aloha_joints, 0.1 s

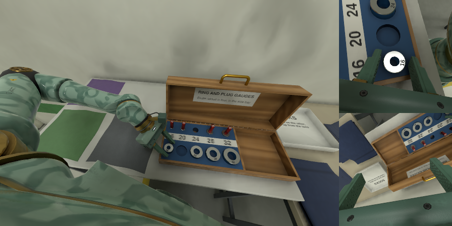R joints 168 42 -101 102 -93 144 -171, 295 -199 500, 12 1 -99, 0 100 1, 110. L joints 82 63 -102 138 -107 45 -40, 298 99 56, -7 -67 -74, -99 10 1, 47. Torso joints 314. Base. Head 23 52. Camera 145 29 483, 57 24 -78, 39 -92 0
[1.425, 1.099, -1.779, 2.401, -1.869, 0.785, -0.705, 0.43, 2.935, 0.734, -1.762, 1.772, -1.626, 2.505, -2.990, 1.00, 0.314, 0.000, 0.000, 0.000, 0.398, 0.901]

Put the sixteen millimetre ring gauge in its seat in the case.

[1.442, 1.120, -1.769, 2.408, -1.833, 0.805, -0.733, 0.43, 2.936, 0.734, -1.762, 1.771, -1.626, 2.505, -2.991, 1.00, 0.314, 0.000, 0.000, 0.000, 0.397, 0.903]
